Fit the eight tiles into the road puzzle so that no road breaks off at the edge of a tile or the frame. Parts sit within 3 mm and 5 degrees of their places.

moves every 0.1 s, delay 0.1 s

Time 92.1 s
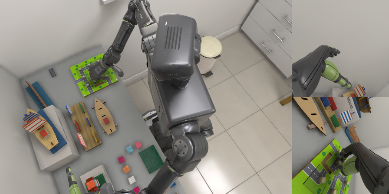C568 R423765391469593522426491434007t515534624i524556625m505556625r490542557l478541553e492687455 L431653243424528559565526571096t515512623i521394624m504394625r487393622l472396602e500721225

hold
R501499499
hold
R501500499
R501505498500497501500
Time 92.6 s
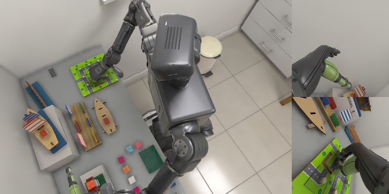C568 R423766391469592523425491434007t515534624i524556625m505556625r490542557l478541553e492689455 L431653243424528559565526571096t515512623i521394624m504394625r487393622l472396602e500721225

R502509497500494503500
R502508497500495502500
R503505498
R504503499
R506502499499500497500
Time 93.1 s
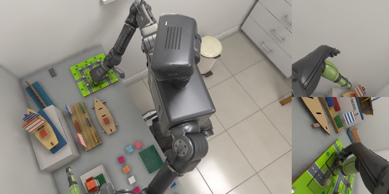C568 R424770390466592521429489430007t515534624i524556625m505556625r490542557l478541553e494692454 L431653243424528559565526571096t515512623i521394624m504394625r487393622l472396602e500721225

R502503499498500492500
R499505501497500488500i499498499
R498504501497500491500i499497499m500494497l500500499
R499501500r499501499
R500500500t500506499i499498499
